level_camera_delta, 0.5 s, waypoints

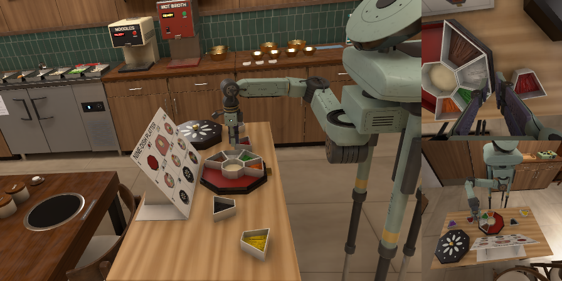R 36 643 1203, 0 100 -1, 19 1 98, 14. Base. Camera 731, -5 46 89, 99 10 0

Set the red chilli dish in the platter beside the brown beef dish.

R550499553500597499506 B500500500
